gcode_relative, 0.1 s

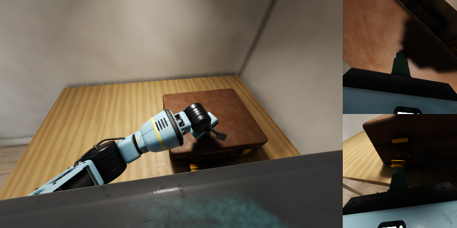R 260 -144 803, 89 33 -30, 34 -94 -1, 0. L 401 -222 909, 21 -43 -88, -36 80 -48, 0. Base. Head -8 50. Camera 100 -9 1429, 64 -9 -76, -14 -99 0

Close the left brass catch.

T1 G91 G1 X-0.1 Y0.6 Z3.1
